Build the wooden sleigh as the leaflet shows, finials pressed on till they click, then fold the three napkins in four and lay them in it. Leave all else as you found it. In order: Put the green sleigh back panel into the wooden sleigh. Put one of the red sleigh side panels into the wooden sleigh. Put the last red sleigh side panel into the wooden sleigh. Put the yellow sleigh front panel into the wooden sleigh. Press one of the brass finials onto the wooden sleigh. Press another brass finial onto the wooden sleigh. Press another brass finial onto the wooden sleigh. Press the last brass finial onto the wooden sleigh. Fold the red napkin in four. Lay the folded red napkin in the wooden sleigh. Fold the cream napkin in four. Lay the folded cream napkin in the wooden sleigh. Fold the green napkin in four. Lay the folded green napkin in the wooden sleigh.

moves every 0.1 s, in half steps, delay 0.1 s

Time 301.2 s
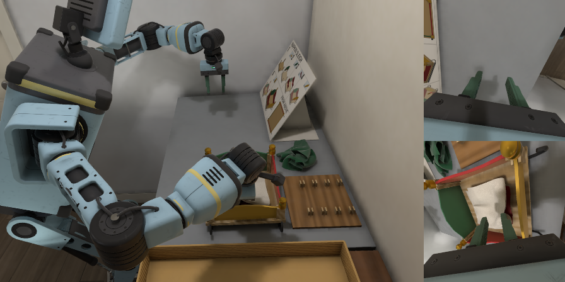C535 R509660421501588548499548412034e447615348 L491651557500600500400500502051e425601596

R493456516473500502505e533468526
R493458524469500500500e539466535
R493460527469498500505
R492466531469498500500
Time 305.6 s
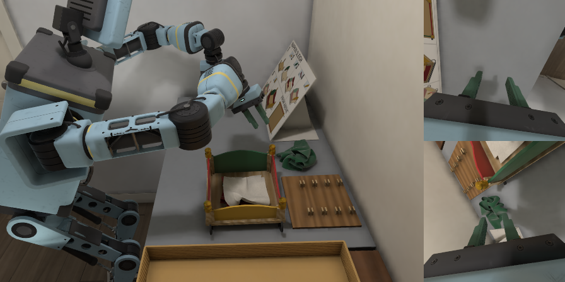C535 R531649482552584481422555529033e477605420 L492651557500600500400500502051e425601596

R551558485494502483500
R551558485494500483500
R548556485493498485500
R545550485494498486500
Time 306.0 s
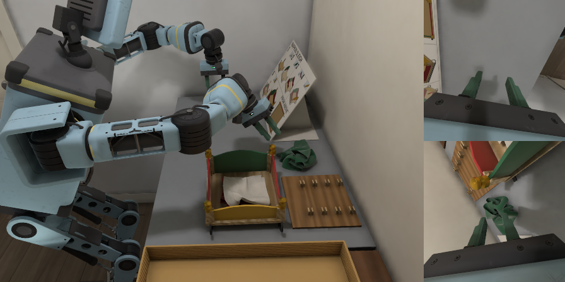C535 R542661479561576476430565528033e476612422 L492651557500600500400500502051e425601596

R535540490496500487500
R524528493497500492500
R511514497
hold
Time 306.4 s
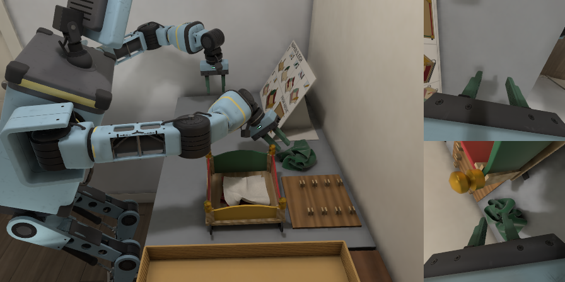C535 R549669477566570474434571525033e476616424 L492651557500600500400500502051e425601596

hold
R504502496
R510506493500500497500
R515514490
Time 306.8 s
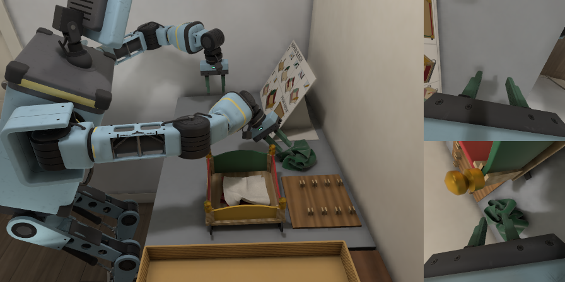C535 R550669476567570475435572525033e476616424 L492651557500600500400500502051e425601596

R520518488
R521518487
R522520486
R524522484499498499500
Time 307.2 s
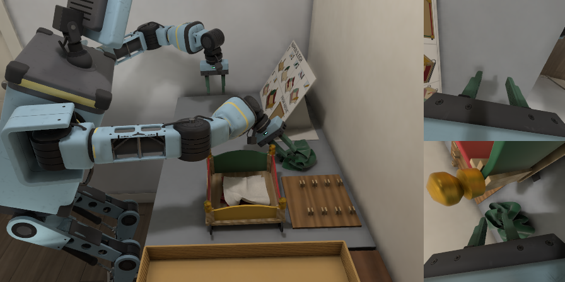C535 R554673473567569474435572525033e475618424 L492651557500600500400500502051e425601596

R524522487
R522522488
R523524491
R523524491
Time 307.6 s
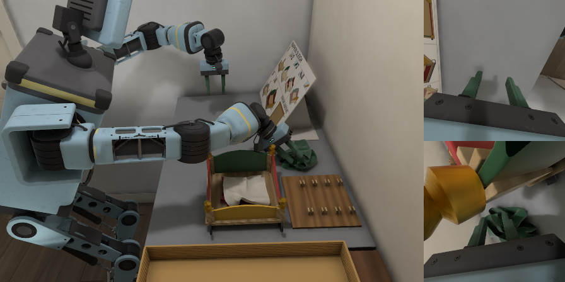C535 R560678471568569475436572525033e475622427 L492651557500600500400500502051e425601596

R521520493
R515516493
R510512496
hold
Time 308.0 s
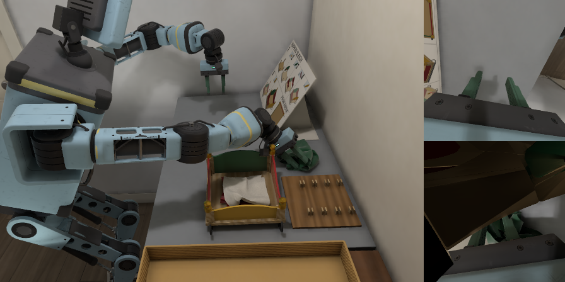C535 R563682469568569475436572525033e473624430 L492651557500600500400500502051e425601596

hold
R500500500
R501500499
hold
hold
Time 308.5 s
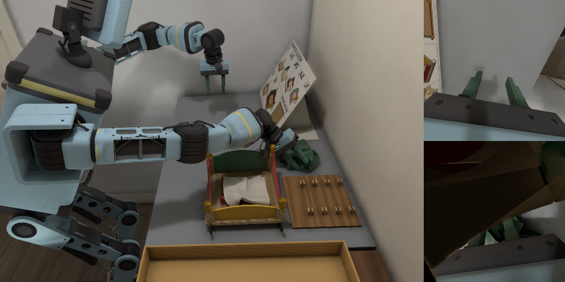C535 R563682469568569475436572525033e473624430 L492651557500600500400500502051e425601596

R499492501
R497482503
R492472503500502503500
R487466504
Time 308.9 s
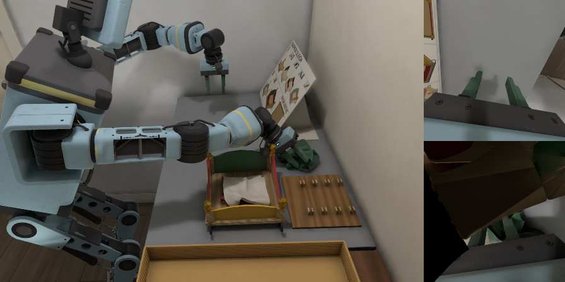C535 R562679470567569474435572525033e474622429 L492651557500600500400500502051e425601596

R480464506
R477466509
R480474509
R486484506
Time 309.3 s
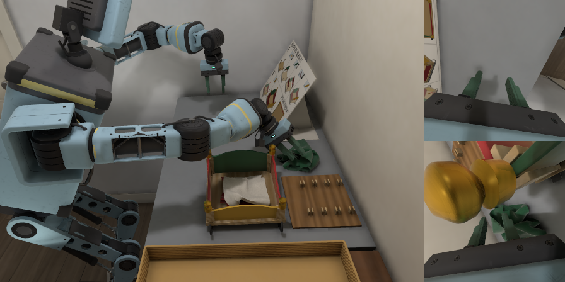C535 R558672471567570474435572525033e475618425 L491651557500600500400500502051e425601596

R492492503
hold
hold
hold
R504506513498488493500
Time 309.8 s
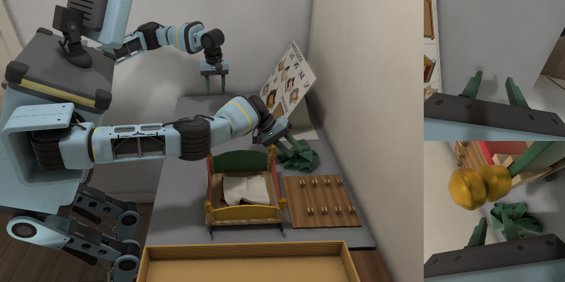C535 R557671471567570474435572525033e476617424 L492651557500600500400500502051e425601596

R507510524497476489500
R509512528497472486500
R509510528497474486500
R504508518497482492500
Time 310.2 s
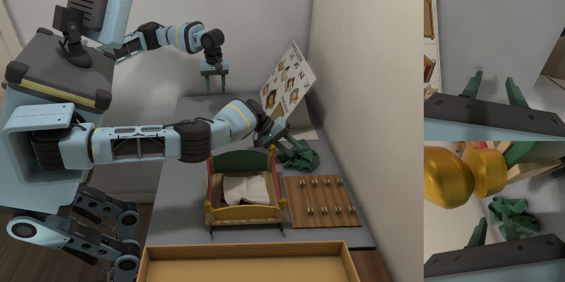C535 R559673476576563484438577513033e476619422 L492651557500600500400500502051e425601596

hold
hold
R504500499
R508502494501500501500
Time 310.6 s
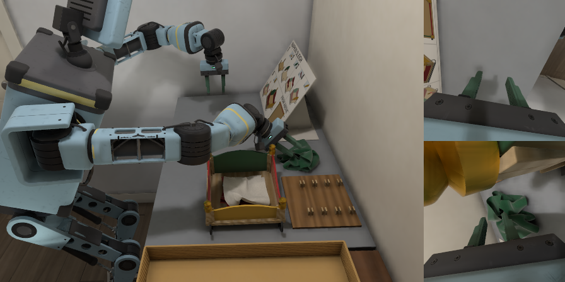C535 R559673478578561488439579509033e476619422 L492651557500600500400500502051e425601596

R513506493
R518510493
R521514495
R521516495
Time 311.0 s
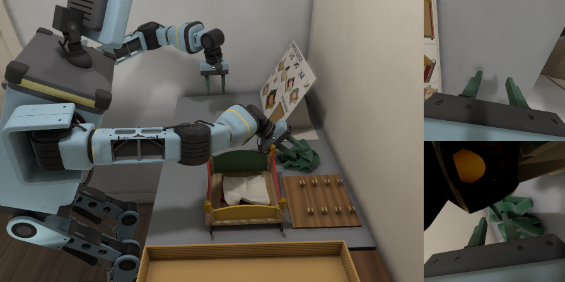C535 R562675476578562488439579510033e475621423 L492651557500600500400500502051e425601596

R520516497
R518516496
R514512497
R510508498
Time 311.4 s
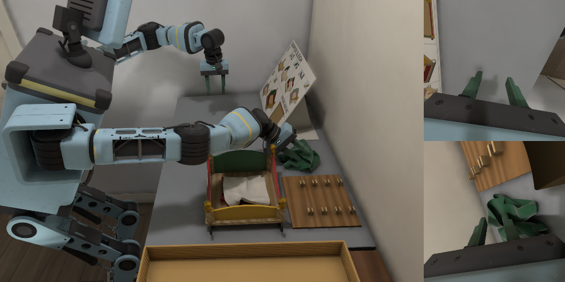C535 R567678476578562488439579510033e474623427 L492651557500600500400500502051e425601596

R504504501
hold
hold
R500500500500500500487
